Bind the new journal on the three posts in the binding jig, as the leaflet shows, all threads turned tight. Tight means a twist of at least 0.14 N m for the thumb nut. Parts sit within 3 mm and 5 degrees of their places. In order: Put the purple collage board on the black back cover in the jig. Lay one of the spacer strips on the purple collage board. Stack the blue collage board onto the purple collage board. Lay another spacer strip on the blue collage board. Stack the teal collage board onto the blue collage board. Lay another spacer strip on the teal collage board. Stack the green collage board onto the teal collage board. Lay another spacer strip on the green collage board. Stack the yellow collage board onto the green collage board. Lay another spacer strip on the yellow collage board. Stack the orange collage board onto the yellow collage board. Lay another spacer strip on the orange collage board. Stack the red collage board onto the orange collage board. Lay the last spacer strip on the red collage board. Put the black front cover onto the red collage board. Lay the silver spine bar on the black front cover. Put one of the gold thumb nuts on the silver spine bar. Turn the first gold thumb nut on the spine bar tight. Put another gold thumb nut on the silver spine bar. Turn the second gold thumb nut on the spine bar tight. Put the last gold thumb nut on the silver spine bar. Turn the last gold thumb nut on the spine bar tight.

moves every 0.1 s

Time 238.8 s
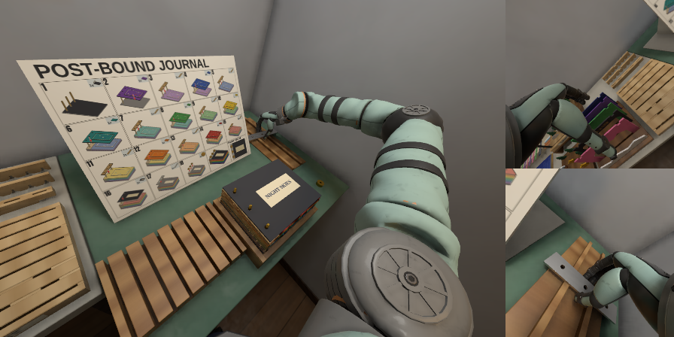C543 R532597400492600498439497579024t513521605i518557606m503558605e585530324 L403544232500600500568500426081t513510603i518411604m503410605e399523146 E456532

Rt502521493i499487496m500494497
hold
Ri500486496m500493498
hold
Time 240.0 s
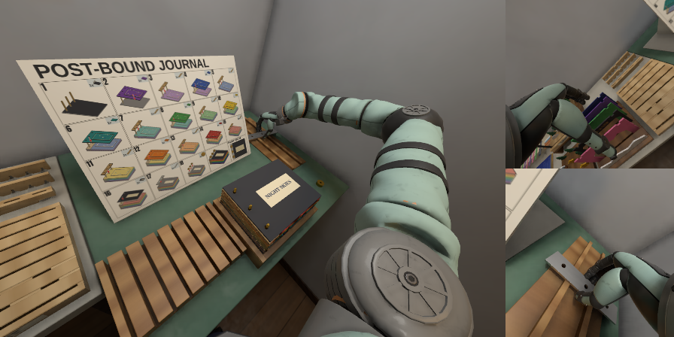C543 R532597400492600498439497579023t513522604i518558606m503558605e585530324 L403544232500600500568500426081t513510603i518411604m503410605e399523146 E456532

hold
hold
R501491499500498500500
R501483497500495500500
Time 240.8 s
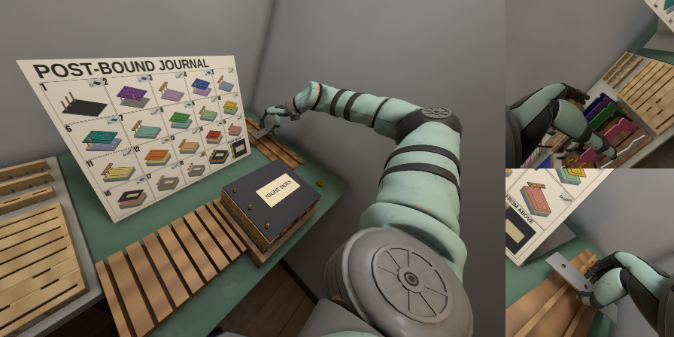C543 R534587393492600497421495561023t513522604i518558606m503558605e590529320 L403544232500600500568500426081t513510603i518411604m503410605e399523145 E456532

R506478468500481501500
R504479465499481501500
R502479462499481501500
R501480460500481501500
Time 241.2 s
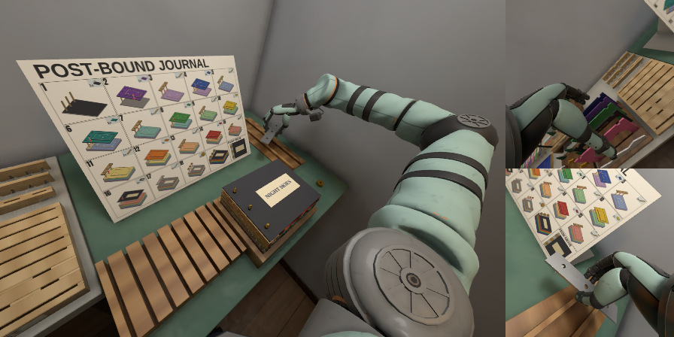C543 R535579378492600495407494537023t513522604i518558606m503558605e597526313 L403544232500600500568500426081t513510603i518411604m503410605e399523146 E456532

R500481457499481501500e515502485
R498482455499481501500
R495484453499481501500
R494485452499481501500
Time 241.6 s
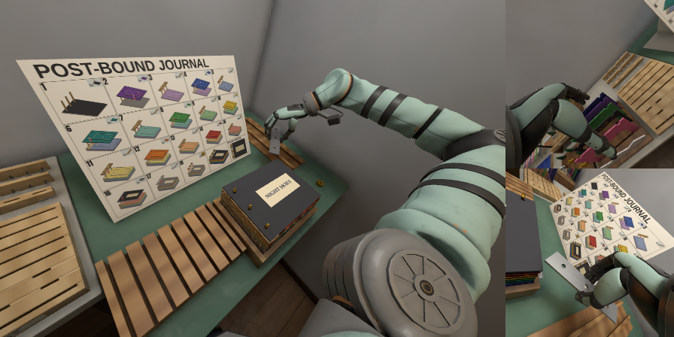C543 R534572359492599493401493509023t513522604i518558606m503558605e604527305 L403544232500600500568500426081t513510603i518411604m503410605e399523146 E456532

R492486451499481501500
R490487449499481501500
R488489448499481501500
R487491447499481500500e503503497
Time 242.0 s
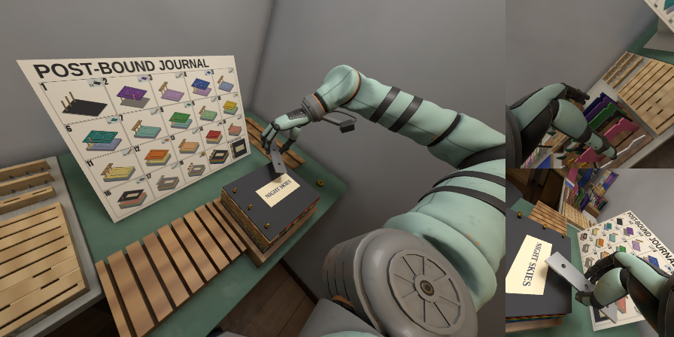C543 R529568337493599491402492481023t513522604i518558606m503558605e608527300 L403544232500600500568500426081t513510603i518411604m503410605e399523146 E456532

R485492447499481500500e501504500
R484494448499481501500e498502503
R483496449498481501500e495501507
R482497450499481501500
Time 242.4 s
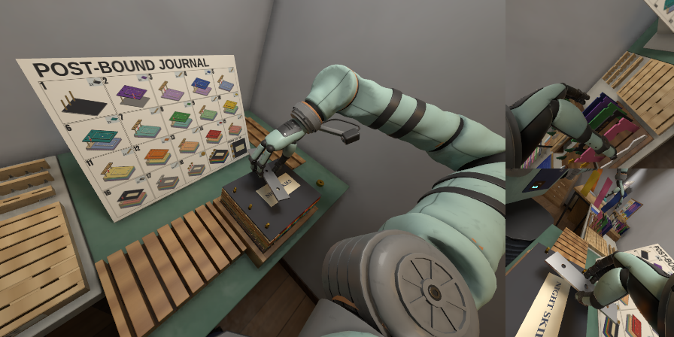C543 R522565315496599489411491455023t513522604i518558606m503558605e609528300 L403544232500600500567500426081t513510603i518411604m503410605e399523146 E456532

R482499454499481501500
R483500460499482502500
R487501471499486501500
R492501482499491501500
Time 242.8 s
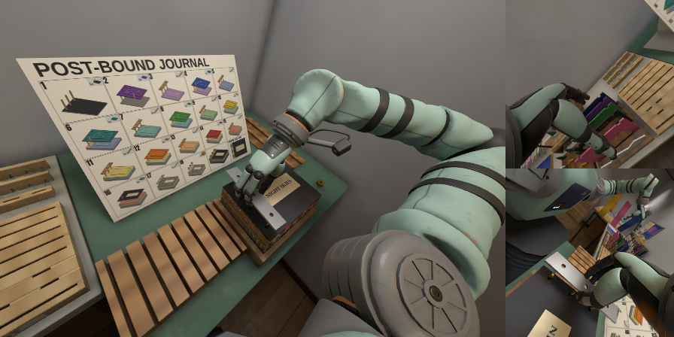C543 R516566300497599488424490435023t513522604i518558606m503558605e604526306 L403544232500600500568500426081t513510603i518411604m503410605e399523146 E456532

R497500491499495501500
hold
hold
R501499499
R501501500
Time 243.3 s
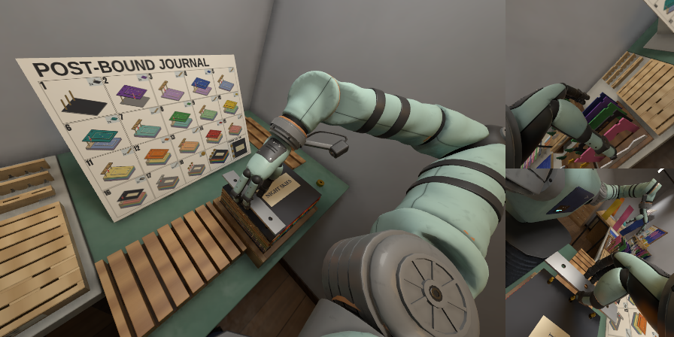C543 R515566299497599488426489433023t513522604i518558606m503558605e603526307 L403544232500600500567500426081t513510603i518411604m503410605e399523146 E456532

R502503501499500501500
R503503502
R503503502499499501500
R503503502498499501500
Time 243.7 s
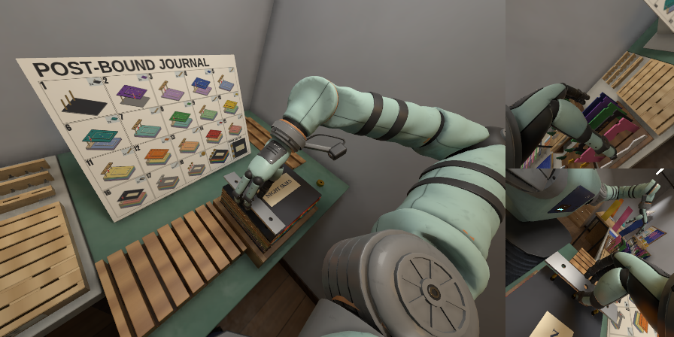C543 R516568300495599486427487433023t513522604i518558606m503558605e604526306 L403544232500600500567500426081t513510603i518411604m503410605e399523146 E456532

R503503502
R502503501500500501500
R501504500
R501504499
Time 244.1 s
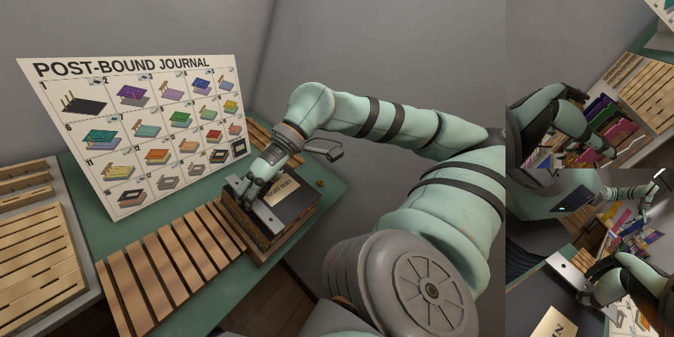C543 R516571301494599485427485433023t513522604i518558606m503558605e604526306 L403544232500600500567500426081t513510603i518411604m503410605e399523146 E456532

R500503499
R500503499
R501502499
R501502499
